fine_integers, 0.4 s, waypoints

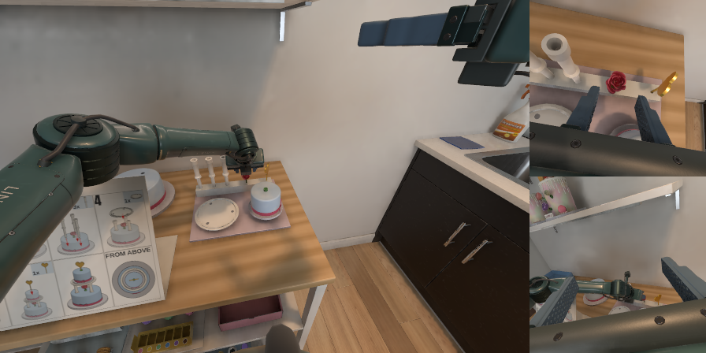R 421 -130 521, 71 70 -7, 70 -71 -4, 110. L 690 112 134, 61 11 -79, 19 -98 1, 48. Base. Camera 117 6 529, 80 6 -59, 7 -100 0
42132,-12962,52095,-18334,-7187,-16828,11000,68984,11208,13366,-29030,-2863,-10084,4814,0,0,0

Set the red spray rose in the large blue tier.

42099,-12986,52104,-18327,-7187,-16831,11000,69617,11386,12346,-29011,-2842,-10072,4514,-6,-16,0
